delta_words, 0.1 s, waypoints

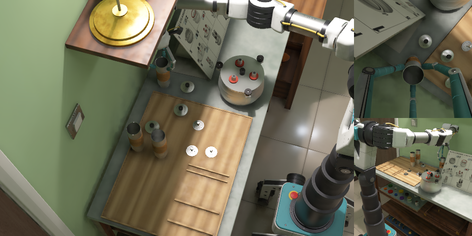R -129 1598 1094, 0 100 0, -19 0 -98, 49, tips 0 -31 199, 27 16 200, -27 16 199. Base. Camera 1747, -4 88 47, 100 4 0

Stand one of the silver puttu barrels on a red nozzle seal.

R down 1 ccw 1 close 17t500515496i481489494m518490495 B500500500
